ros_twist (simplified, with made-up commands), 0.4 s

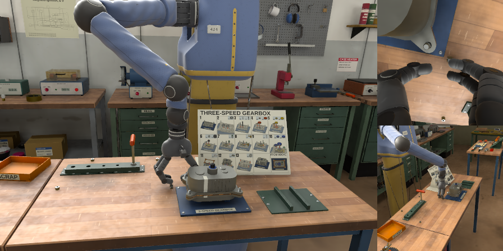R 704 -250 22, 0 0 -100, 23 -97 0, 32, tips 0 -28 159, 15 26 160, -15 26 160. Base. Camera 1659 -273 552, -95 6 -31, 6 100 2

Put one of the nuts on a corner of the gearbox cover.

twist: {linear: {x: 0.000, y: -0.002, z: -0.008}, angular: {x: 0.00, y: 0.00, z: 0.00}}
gripper: {position: 0.032}
thumb: {thumb_x: 0.000, thumb_y: 0.000, thumb_z: 0.000}
index: {index_x: 0.000, index_y: 0.000, index_z: 0.000}
middle: {middle_x: 0.000, middle_y: 0.000, middle_z: 0.000}
cmd_vel: {linear: {x: 0.000, y: 0.000}, angular: {z: 0.000}}
